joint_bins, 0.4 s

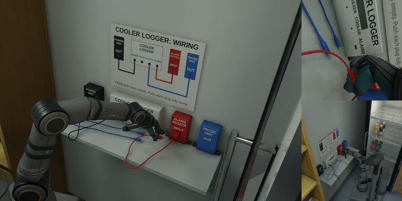R joints 66 11 24 102 3 23 -51, 433 -347 39, -4 -46 -89, 100 -7 0, 6, tips 14 26 90, 15 51 92, 6 38 52. Torso joints 448. Base. Camera -459 -454 746, 85 15 -51, 21 -97 7

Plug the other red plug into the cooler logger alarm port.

170 135 157 116 186 167 23 0 128 128 128 128 129 128 128 128 128 128 128 128 128
